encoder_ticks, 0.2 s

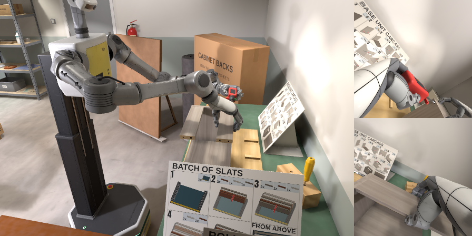R joints 70 59 -68 91 63 -53 60, 791 -258 1012, 0 21 -98, 100 -2 0, 53, tips 13 17 134, 25 86 135, 7 87 135, -11 88 131. L joints 41 22 -7 68 104 -44 22, 811 104 1004, -1 -100 6, -100 1 0, 35, tips 14 -25 133, 19 -77 135, 5 -76 135, -13 -64 130. Torso joints 860. Base. Camera 798 -1183 1509, -20 87 -45, 98 21 -3
2839,2722,1270,3088,2764,1440,2727,53,13,17,134,25,86,135,7,87,135,-11,88,131,2509,2296,1964,2825,3233,1548,2296,35,14,-25,133,19,-77,135,5,-76,135,-13,-64,130,860,0,0,2048

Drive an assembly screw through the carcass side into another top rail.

2838,2720,1270,3092,2759,1442,2734,38,19,71,112,23,54,126,6,68,131,-11,80,130,2509,2293,1960,2829,3230,1554,2299,20,14,-75,109,21,-43,122,5,-56,127,-13,-67,131,860,0,0,2048
